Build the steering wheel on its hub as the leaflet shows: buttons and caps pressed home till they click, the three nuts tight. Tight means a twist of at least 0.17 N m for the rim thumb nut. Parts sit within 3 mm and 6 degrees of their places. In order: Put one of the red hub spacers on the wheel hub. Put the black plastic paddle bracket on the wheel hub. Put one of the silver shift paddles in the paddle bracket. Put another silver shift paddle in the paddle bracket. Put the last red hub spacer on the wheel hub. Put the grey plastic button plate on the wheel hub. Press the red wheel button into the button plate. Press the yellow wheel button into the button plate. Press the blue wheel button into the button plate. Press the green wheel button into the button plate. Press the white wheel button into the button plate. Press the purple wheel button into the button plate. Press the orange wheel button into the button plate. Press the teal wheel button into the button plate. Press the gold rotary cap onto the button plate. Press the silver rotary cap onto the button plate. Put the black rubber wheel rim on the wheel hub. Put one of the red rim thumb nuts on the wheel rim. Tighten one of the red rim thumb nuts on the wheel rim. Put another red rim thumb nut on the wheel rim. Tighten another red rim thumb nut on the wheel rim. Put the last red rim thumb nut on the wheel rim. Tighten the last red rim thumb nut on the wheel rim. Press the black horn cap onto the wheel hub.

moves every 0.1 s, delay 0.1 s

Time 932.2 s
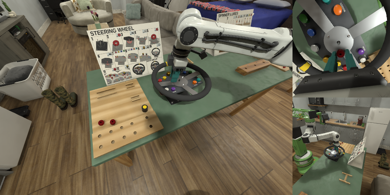C551 R536584348499600501498501400027e609530301

R505500507
R494500507e493496505
R486500505
R481500505
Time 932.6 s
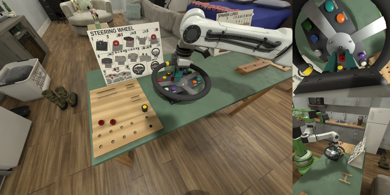C551 R539584349500600499498499400027e609530301

R481499504
R487499499
R495499494
R505499493
